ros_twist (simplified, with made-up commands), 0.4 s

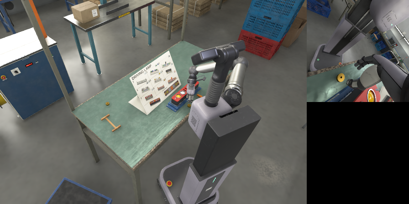R 341 -119 884, -1 0 -100, -79 61 0, 40, tips 13 13 104, 20 66 105, 5 66 105, -9 34 56. Base. Camera -434 549 1915, 61 -30 -74, -42 -91 1

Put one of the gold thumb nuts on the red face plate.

twist: {linear: {x: 0.000, y: 0.000, z: -0.089}, angular: {x: 0.00, y: 0.00, z: 0.00}}
gripper: {position: 0.040}
thumb: {thumb_x: 0.000, thumb_y: 0.000, thumb_z: 0.000}
index: {index_x: 0.000, index_y: 0.000, index_z: 0.000}
middle: {middle_x: 0.000, middle_y: 0.000, middle_z: 0.000}
ring: {ring_x: 0.000, ring_y: 0.000, ring_z: 0.000}
cmd_vel: {linear: {x: 0.000, y: 0.000}, angular: {z: 0.000}}
